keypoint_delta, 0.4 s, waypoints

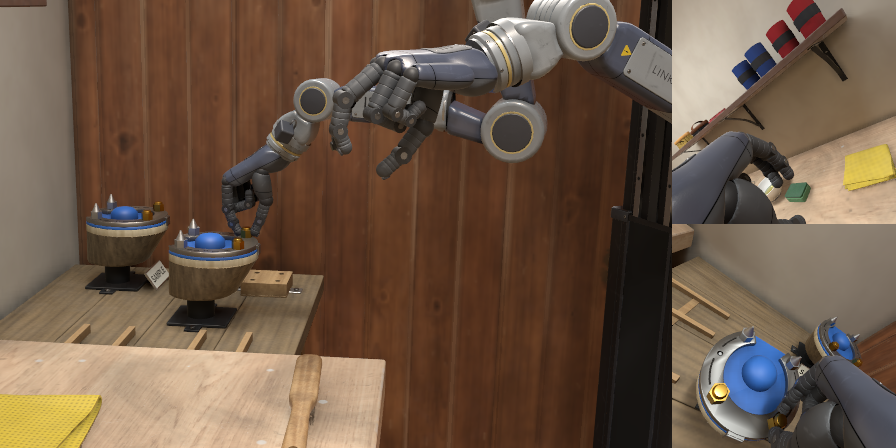R -136 358 1481, 0 100 -1, -98 1 22, 3, tips 14 34 124, 15 60 125, 7 45 63, -10 42 56, -22 41 51. L 31 140 899, -48 87 -13, 82 50 29, 36, tips 15 -21 125, 24 -72 125, 6 -72 125, -10 -40 66, -21 -39 59. Base. Camera 501, 0 23 97, 100 -2 0

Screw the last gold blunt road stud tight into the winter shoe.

R499500497490500493512499512t503519493i503481493m500500500r500500500l500500500 L499500500497498499505503501t500500500i500500500m500500500r500500499l500500500 B500500500
